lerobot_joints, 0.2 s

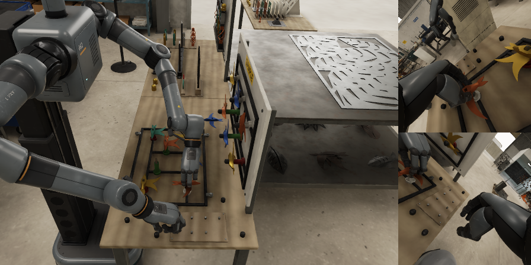R joints -30 90 -17 115 32 -13 47, 421 -442 131, 2 0 -100, 99 17 2, 26, tips 16 25 124, 25 68 125, 6 68 124, -13 40 66. L joints 61 11 -85 72 81 -34 -27, 476 -191 71, 1 -4 -100, 3 100 -4, 15, tips 17 -30 123, 25 -62 125, 6 -62 125, -14 -43 56. Torso joints 775. Base. Camera 485 -966 913, 3 79 -62, 100 -1 4
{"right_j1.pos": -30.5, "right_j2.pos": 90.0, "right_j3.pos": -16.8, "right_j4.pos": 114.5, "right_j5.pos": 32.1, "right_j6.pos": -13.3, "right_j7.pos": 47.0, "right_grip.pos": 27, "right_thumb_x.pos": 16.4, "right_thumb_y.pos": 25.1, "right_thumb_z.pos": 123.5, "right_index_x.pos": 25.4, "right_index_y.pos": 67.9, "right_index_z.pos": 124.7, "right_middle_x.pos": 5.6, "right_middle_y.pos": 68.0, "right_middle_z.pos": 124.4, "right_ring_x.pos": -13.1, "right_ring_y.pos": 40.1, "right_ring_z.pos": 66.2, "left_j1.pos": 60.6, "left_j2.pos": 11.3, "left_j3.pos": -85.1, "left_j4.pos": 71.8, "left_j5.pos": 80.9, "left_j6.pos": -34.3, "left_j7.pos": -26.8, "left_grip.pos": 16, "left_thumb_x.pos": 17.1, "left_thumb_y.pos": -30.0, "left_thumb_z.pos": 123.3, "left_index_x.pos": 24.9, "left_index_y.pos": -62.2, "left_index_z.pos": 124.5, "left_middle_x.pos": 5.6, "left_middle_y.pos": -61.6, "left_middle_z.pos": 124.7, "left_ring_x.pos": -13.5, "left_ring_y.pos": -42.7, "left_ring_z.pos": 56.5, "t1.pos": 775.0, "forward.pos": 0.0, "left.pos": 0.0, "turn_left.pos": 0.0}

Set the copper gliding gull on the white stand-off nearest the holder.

{"right_j1.pos": -30.4, "right_j2.pos": 90.0, "right_j3.pos": -16.8, "right_j4.pos": 114.5, "right_j5.pos": 32.1, "right_j6.pos": -13.3, "right_j7.pos": 47.0, "right_grip.pos": 28, "right_thumb_x.pos": 16.3, "right_thumb_y.pos": 25.3, "right_thumb_z.pos": 123.5, "right_index_x.pos": 25.8, "right_index_y.pos": 67.4, "right_index_z.pos": 124.7, "right_middle_x.pos": 5.6, "right_middle_y.pos": 68.0, "right_middle_z.pos": 124.4, "right_ring_x.pos": -13.3, "right_ring_y.pos": 39.9, "right_ring_z.pos": 66.0, "left_j1.pos": 59.7, "left_j2.pos": 9.8, "left_j3.pos": -85.1, "left_j4.pos": 69.0, "left_j5.pos": 81.7, "left_j6.pos": -33.8, "left_j7.pos": -28.9, "left_grip.pos": 0, "left_thumb_x.pos": 17.1, "left_thumb_y.pos": -37.0, "left_thumb_z.pos": 121.3, "left_index_x.pos": 24.9, "left_index_y.pos": -58.2, "left_index_z.pos": 123.5, "left_middle_x.pos": 5.6, "left_middle_y.pos": -56.2, "left_middle_z.pos": 122.7, "left_ring_x.pos": -13.4, "left_ring_y.pos": -42.7, "left_ring_z.pos": 56.4, "t1.pos": 775.0, "forward.pos": 0.0, "left.pos": 0.0, "turn_left.pos": 0.0}
